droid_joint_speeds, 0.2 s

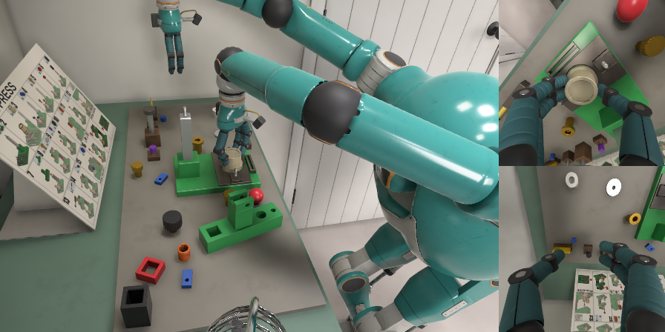R joints 135 73 -89 47 102 -106 -95, 615 -438 207, 0 1 -100, -15 99 1, 51, tips 0 -35 146, 12 34 147, -12 34 147. L joints 143 13 -96 60 120 -81 -60, 486 -173 74, -2 -1 -100, 68 73 -2, 39, tips 0 29 145, 12 -27 146, -12 -27 147. Torso joints 337. Base. Camera 603 552 599, -17 -78 -61, -98 18 5

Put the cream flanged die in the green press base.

[0.00, 0.00, 0.00, 0.00, 0.00, 0.00, 0.00, 0.59, 0.000, 0.000, 0.000, 0.000, 0.000, 0.000, 0.000, 0.000, 0.000, -0.01, 0.01, 0.00, 0.03, -0.01, 0.02, 0.02, 0.81, 0.000, 0.000, 0.000, 0.000, 0.000, 0.000, 0.000, 0.000, 0.000, 0.000, 0.000, 0.000, 0.00]
